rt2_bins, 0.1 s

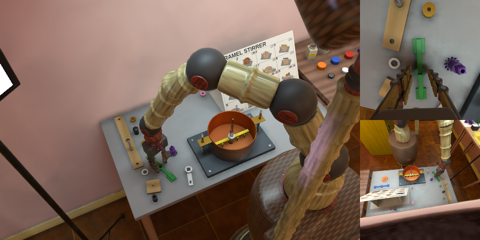R 531 282 834, -1 0 -100, 11 -99 0, 40. Camera -149 565 2067, 52 -31 -79, -59 -81 -7

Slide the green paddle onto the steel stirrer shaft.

0 127 129 126 128 128 128 177
